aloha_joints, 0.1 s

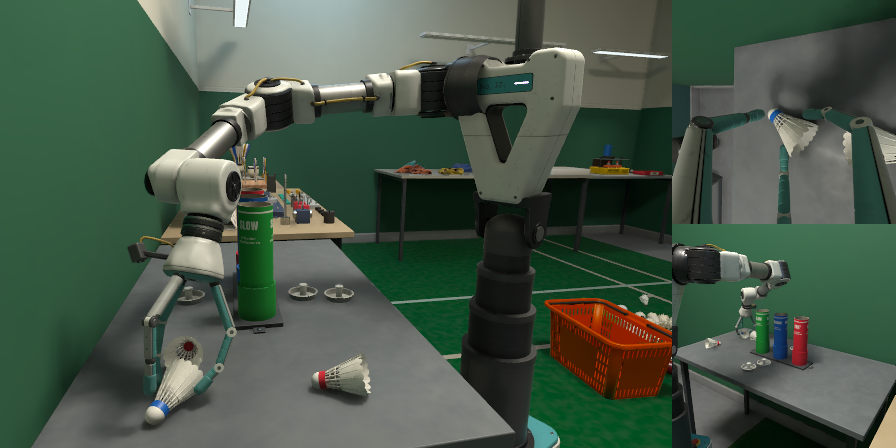R joints 89 31 -111 70 -87 40 4, 720 -71 38, 35 26 -90, -73 -53 -44, 66, tips 0 -40 199, 34 19 199, -33 19 199. Torso joints 317. Base. Camera 876 490 374, -61 -77 -20, -79 62 2
[1.548, 0.544, -1.939, 1.223, -1.525, 0.703, 0.062, 0.38, 0.000, -0.040, 0.199, 0.034, 0.019, 0.199, -0.033, 0.019, 0.199, 0.317, 0.000, 0.000, 0.000]

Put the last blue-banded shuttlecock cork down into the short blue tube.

[1.525, 0.534, -1.941, 1.201, -1.533, 0.685, 0.047, 0.40, 0.000, -0.041, 0.199, 0.036, 0.021, 0.199, -0.036, 0.021, 0.199, 0.317, 0.000, 0.000, 0.000]
